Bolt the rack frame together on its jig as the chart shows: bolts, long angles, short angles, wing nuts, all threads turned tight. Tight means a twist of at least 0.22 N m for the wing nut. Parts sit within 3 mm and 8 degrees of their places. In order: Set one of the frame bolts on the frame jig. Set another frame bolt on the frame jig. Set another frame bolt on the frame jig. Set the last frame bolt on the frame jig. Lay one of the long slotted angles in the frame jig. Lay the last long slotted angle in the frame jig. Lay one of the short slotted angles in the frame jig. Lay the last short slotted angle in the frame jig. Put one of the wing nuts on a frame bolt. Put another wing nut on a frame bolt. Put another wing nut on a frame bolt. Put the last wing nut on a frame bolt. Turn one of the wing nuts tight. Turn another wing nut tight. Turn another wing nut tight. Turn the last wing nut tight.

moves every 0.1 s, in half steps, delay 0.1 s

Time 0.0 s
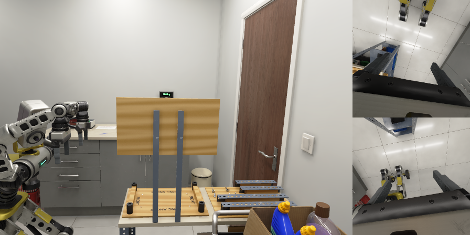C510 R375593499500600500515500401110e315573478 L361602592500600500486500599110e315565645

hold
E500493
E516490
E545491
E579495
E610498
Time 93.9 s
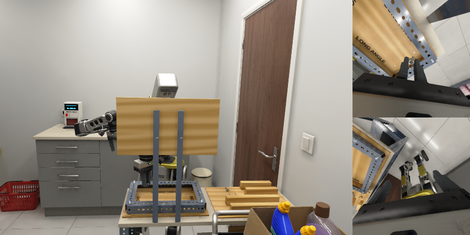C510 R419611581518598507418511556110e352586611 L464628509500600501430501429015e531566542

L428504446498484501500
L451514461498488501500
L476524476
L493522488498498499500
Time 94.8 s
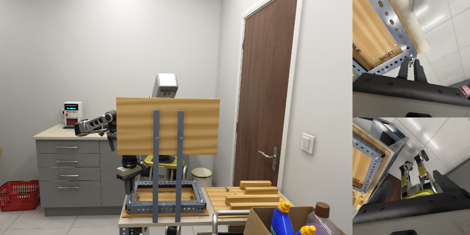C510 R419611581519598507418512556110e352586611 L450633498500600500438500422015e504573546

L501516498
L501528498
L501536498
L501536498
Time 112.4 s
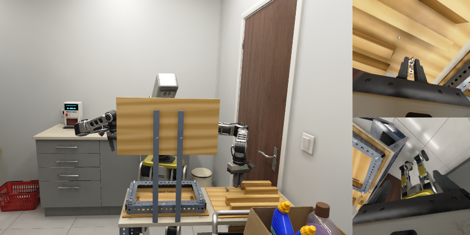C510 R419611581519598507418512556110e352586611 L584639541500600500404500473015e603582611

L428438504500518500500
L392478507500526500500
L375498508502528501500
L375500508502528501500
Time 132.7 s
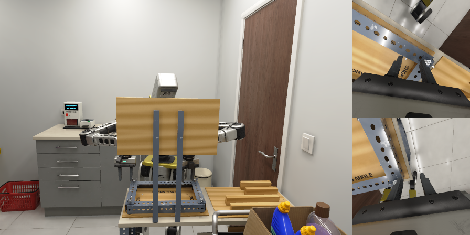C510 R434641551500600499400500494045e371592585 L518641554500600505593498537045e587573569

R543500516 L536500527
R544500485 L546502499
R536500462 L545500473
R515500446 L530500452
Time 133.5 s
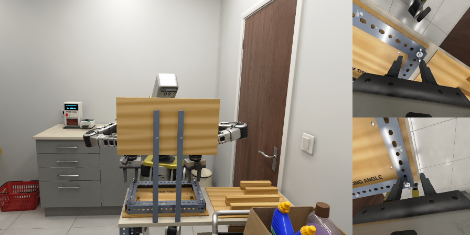C510 R441641545500600501400500493045e378592580 L526641550499600506593499537045e591573575

R466500540 L455500527
R486500554 L470498548
R509500555 L492500556
R530500540 L518500547
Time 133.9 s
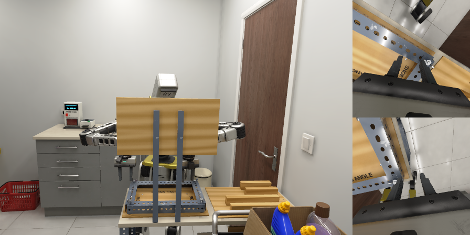C510 R434641551500600500400500494045e371592585 L518641554500600505593498537045e587572569

R543500516 L538500527
R544500485 L546502499
R536500462 L545502475
R515500446 L530500452
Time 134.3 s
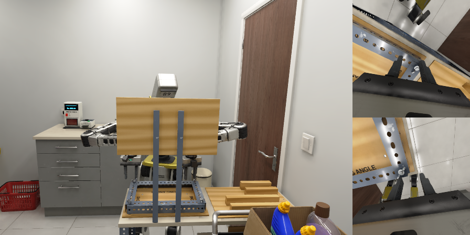C510 R441641555500600500400500493044e375593582 L523641560499600505593499537044e592574577

R496500443 L515500442
R492500464 L504500464498500499500
R499500496 L501500496
R510502517498500499500 L505502520494500498500
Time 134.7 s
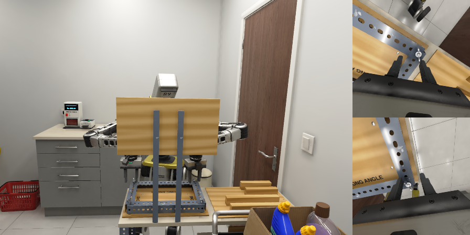C510 R443641545500600501400500493045e379592579 L528641551499600505593499538045e593574578

R517508528 L506508529492500498500
R514512525 L505512526494500500500
R510512517 L505512520496500501500
R506508508 L501508511
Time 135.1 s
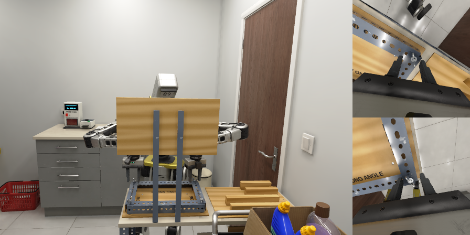C510 R445642549500600500400500493045e379594579 L529643556500600501593500538045e595576581

hold
R500502500
hold
R500500500500502500460 L500500500500498500500
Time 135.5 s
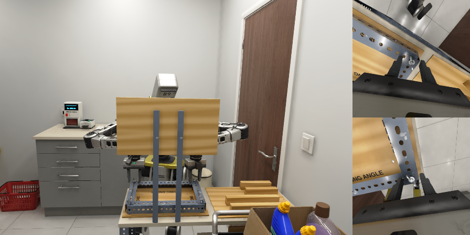C510 R446643551500600500400500493045e380594579 L529644557500600500593500537045e595576582

R500500500500508500460 L502500499500492500500
R500500500500520500460 L502500499500480500500
R500500500500554500484 L500500500501446498500e501492498
R500500500500588500500 L500502500501410498500
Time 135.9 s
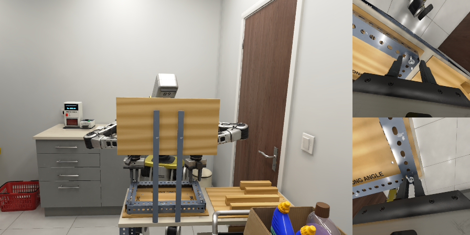C510 R446644551500600500400500501014e380595579 L529644557500600500590500544045e596576583

R500500500500608500500 L498500499500392500500
R500500500500616500500 L499500502500384500500
R500500500500618500500 L500500500500382500500
R500500500500618500500 L500500500500382500500
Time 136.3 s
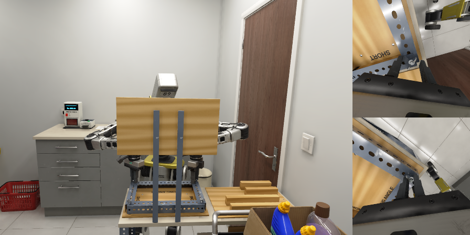C510 R446644551500600500428500569014e380597580 L529644557500600500535500594045e595576582

R500500500499620502500 L500500500500382500500e499498502
R500500500499620502500e501498498 L500500500500382500500
R500500500500618500500 L500500500500382500500
R500500500500618500500 L500500500500382500500e499498502
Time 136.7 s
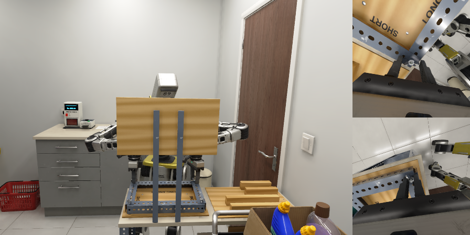C510 R446644551500600500508500600014e381599580 L529644557500600500449500586045e595576582

R500500500500620500500e500496500 L500500500500382500500
R500500500500616500500 L500500500500386500500
R500500500500474500500e502506501 L500500500500526500500
hold
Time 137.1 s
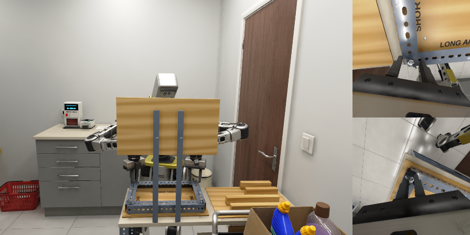C510 R446644551500600500580500560015e380599580 L529644557500600500401500516045e595576582

hold
R500500500500494500500
hold
L500500500500500500460
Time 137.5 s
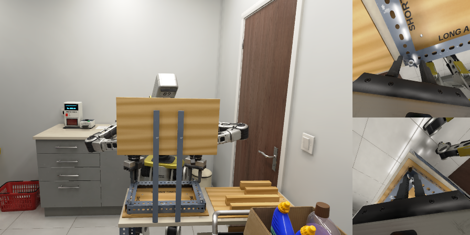C510 R446644551500600500558500581015e381600580 L529644557500600500412500547045e595576582

L501500502500506500460
L501500502500516500460
L501500502500542500500
L501500502500566500500
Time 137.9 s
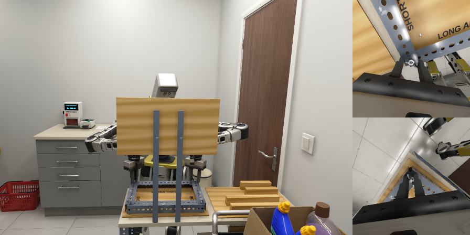C510 R446644551500600500558500581015e381600580 L529644557500600500417500555035e596576582

L501500502500578500500
L501500502500584500500
L501500502501586498500
L501500502501586498500e498496499
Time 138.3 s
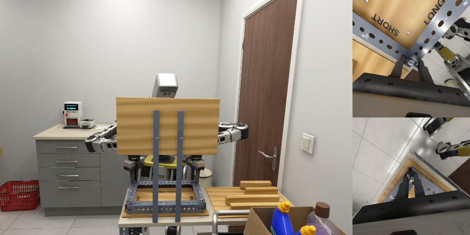C510 R446644551500600500558500581015e381600580 L529644557500600500461500592035e596577583

L502500501500586500500
L502500501500586500500
L502500501500586500500
L502500501498588499500
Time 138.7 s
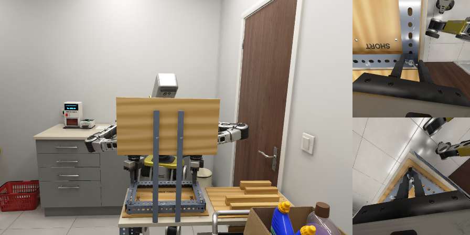C510 R446644551500600500558500581015e381600580 L529644557500600500524500597035e595576582

Re500500500 L502500501498588499500e500494500
L502500501500586500500
L502500501500586500500
L500500500500580500500
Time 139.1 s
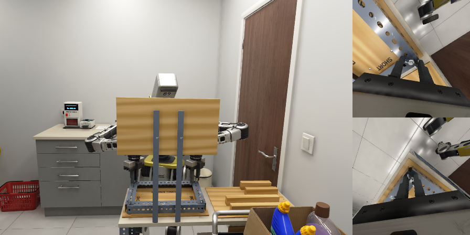C510 R446644551500600500558500581015e381600580 L529644557500600500577500564037e596576583

L500500500500550500500
hold
L500500500500504500500
hold
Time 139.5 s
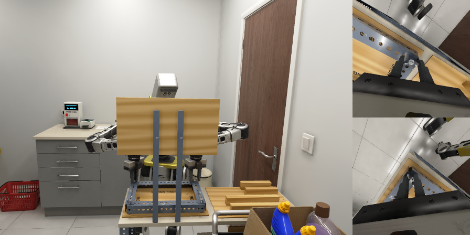C510 R446644551500600500558500581015e381600580 L529644557500600500592500539037e596576583

L500500500501500498510
L500500500501494498508
L500500500500478500500
L500500500500442500500
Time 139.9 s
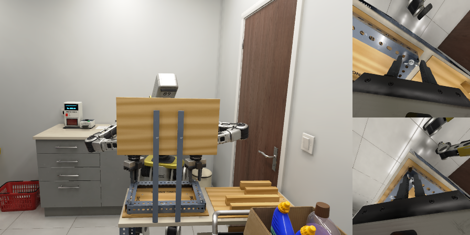C510 R446644551500600500558500581015e381600580 L529644557500600500590500543045e595576582

L500500500500408500500
L500500500500390500500e499498502
L500500500500384500500
L500500500500382500500
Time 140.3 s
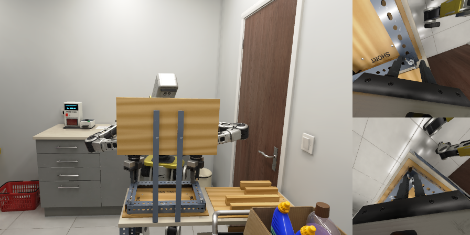C510 R446644551500600500558500581015e381600580 L529644557500600500542500591045e596576582

L500500500500382500500
L500500500500382500500e499498502
L500500500500382500500
L500500500500382500500
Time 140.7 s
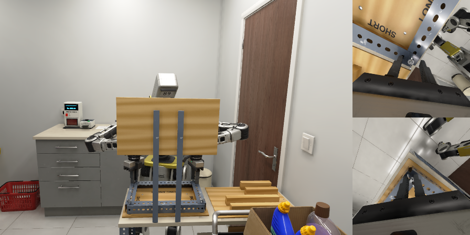C510 R446644551500600500558500581015e381600580 L529644557500600500456500590045e596576582

L500500500500382500500
L500500500500382500500
Re498500499 L500500500500382500500e500496500
L500500500500382500500
